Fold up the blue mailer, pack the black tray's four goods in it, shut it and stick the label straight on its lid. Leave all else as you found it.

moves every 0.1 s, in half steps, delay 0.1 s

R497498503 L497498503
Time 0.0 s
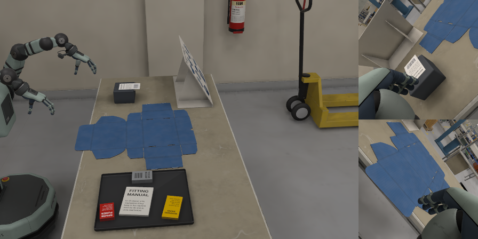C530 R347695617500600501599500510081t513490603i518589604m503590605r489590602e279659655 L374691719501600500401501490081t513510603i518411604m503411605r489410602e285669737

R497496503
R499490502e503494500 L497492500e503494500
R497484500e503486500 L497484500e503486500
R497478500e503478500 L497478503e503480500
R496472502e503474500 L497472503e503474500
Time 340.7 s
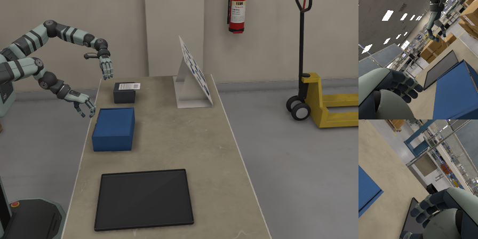C530 R405683588523597496597477493025t513522604i518558605m503559605r490559602e332622544 L406684690514587453461548578050t512492604i517430605m503430605r490429602e327643752

R528480396497526485500 L467488550513444513500
R527480395498526483500 L468486549514444511500
R523482403500524484500 L468486549514444511500e442496520
R513488441499514492500 L467486550514444511500e452496515
R504496480498506496500 L468486551513442513500e465486505
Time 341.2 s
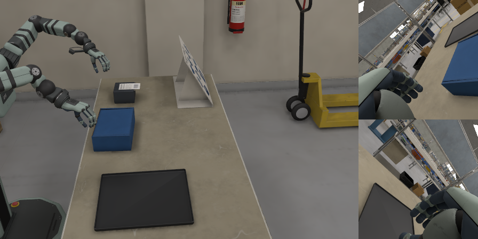C530 R413678561534594489589465471026t513520604i518559606m503559605r490559602e324629533 L398681704523594474420534550050t512492604i517430605m503430605r490429602e306639761

R500498500 L470486553513442513500e477476497
R499500504500500500500 L470488553513444513500e494480492
L471486551514442514500e507476488
L472488547513446513500e514466480
L481492526509468508500e511472483
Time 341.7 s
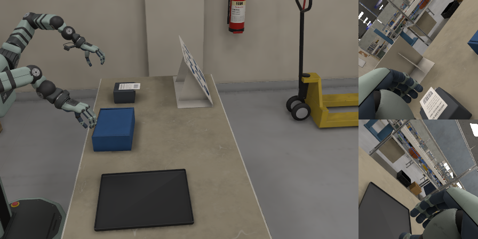C530 R413678560534593488588464471026t513520604i518559606m503559605r490559602e324629533 L390678720520598497402520503050t512492604i517430605m503430605r490429602e300635761

L494494508
R497498500 L499498502502498501500
hold
hold
hold
B500504500
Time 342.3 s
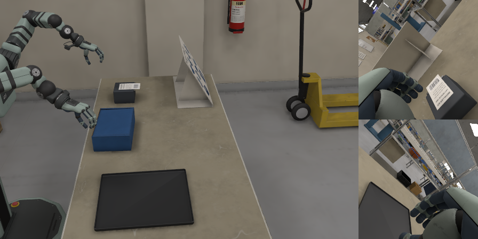C530 R413678560534593488588464471026t513520604i518559606m503559605r490559602e324629533 L388677722517598501402518494050t512492604i517430605m503430605r490429602e301631759

B501510500
B502517500
B503524501
B503532501
B504538501
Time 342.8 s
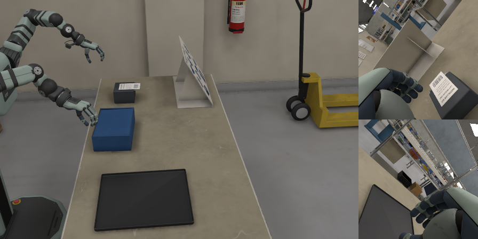C530 R413678565534593488588464471026t513520604i518559606m503559605r490559602e325629540 L388677726517598502402518494050t512492604i517430605m503430605r490429602e301631766

B504543501
B505548501
B505553501
B506557502
B506561502
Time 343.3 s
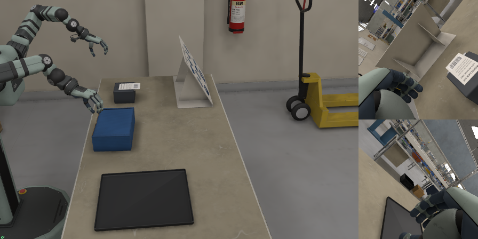C530 R415678592534593488589464471026t513520604i518559606m503559605r490559602e326629565 L389677754517598501402517494050t512492604i517430605m503430605r490429602e302631791

B507564502
B507566502
B507567502
B506567501
B506566501
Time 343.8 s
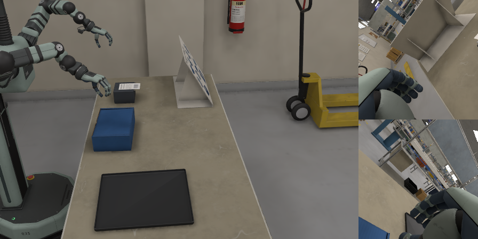C530 R417678630534593488589464472026t513520604i518559606m503559605r490559602e328629601 L390677791517598501402517493050t512492604i517430605m503430605r490429602e302631827

B507565502
B507563502
B506561502
B506558501
B505554501
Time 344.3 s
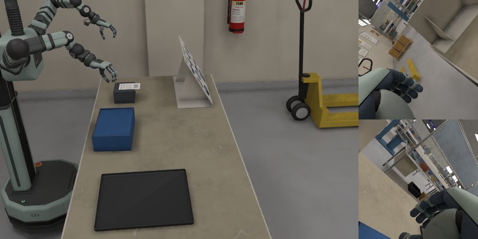C530 R418678666534593488589464472026t513520604i518559606m503559605r490559602e330629637 L390677827517598501402517492050t512492604i517430605m503430605r490429602e302631863

B505548501
B504543501
B504537501
B503531501
B503524501
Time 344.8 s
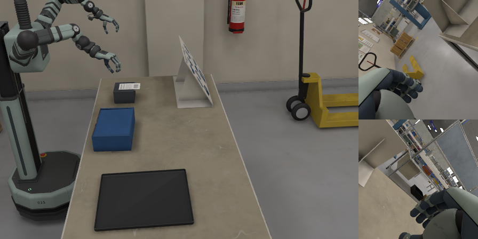C530 R419678693535593488589464473026t513520604i518559606m503559605r490559602e330629663 L390677854517598501402517492050t512492604i517430605m503430605r490429602e302631889

B502517501
L497498495 B501510500
hold
hold
hold
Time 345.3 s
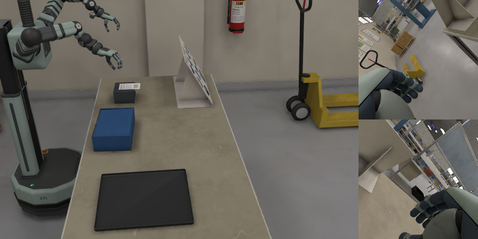C530 R419678701535593489589464473026t513520604i518559606m503559605r490559602e331629671 L390677862517598501402517492050t512492604i517430605m503430605r490429602e302631897

hold
hold
hold
B501502498
B502508495
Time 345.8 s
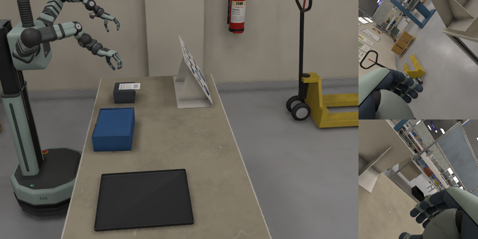C530 R419678701535593489589464473026t513520604i518559606m503559605r490559602e331629671 L390677862517598501402517492050t512492604i517430605m503430605r490429602e302631897

B503515490
B505522485
B507529480
B509536476
B511542471
